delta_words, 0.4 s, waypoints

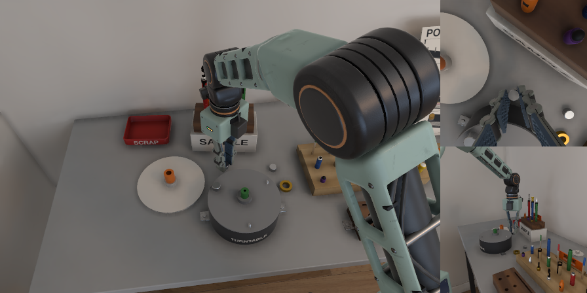R 1 637 503, 0 100 0, 67 0 74, 19. Base. Camera 695, -1 76 65, 100 2 0

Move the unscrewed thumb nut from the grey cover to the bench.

R down 32 near 1 cw 16 open 17 B500500500
